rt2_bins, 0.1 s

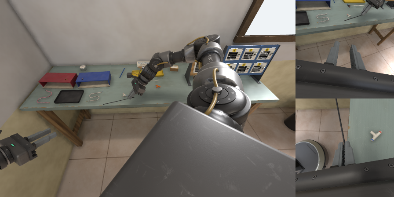R 500 -422 75, 37 50 -79, 80 -60 0, 3. L 553 -9 182, 13 -88 -45, -99 -15 0, 26. Camera 96 -63 649, 39 -54 -75, -81 -59 0

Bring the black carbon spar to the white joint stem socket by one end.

0 135 144 130 129 128 137 255 135 123 117 137 127 120 194
